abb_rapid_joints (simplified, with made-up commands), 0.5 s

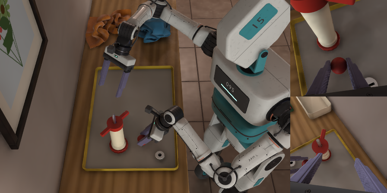R joints 121 64 -97 105 -83 78 22, 529 -288 291, 47 17 -87, 35 -94 1, 89. L joints 52 0 -64 97 -147 88 32, 470 -141 62, 39 -37 -85, -69 -72 0, 42. Torso joints 375. Base. Camera 825 652 1410, -28 -57 -77, -88 48 -4
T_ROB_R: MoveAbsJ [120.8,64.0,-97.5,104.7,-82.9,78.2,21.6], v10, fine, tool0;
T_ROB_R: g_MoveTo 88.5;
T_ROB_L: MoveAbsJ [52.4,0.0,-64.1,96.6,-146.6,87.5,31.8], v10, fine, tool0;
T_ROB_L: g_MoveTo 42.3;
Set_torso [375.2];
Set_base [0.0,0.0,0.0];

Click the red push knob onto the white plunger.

T_ROB_R: MoveAbsJ [120.7,64.1,-97.5,104.8,-83.0,78.1,21.7], v10, fine, tool0;
T_ROB_L: MoveAbsJ [64.9,-3.0,-53.1,94.5,-133.4,97.4,23.8], v300, fine, tool0;
T_ROB_L: g_MoveTo 32.3;
Set_torso [376.2];
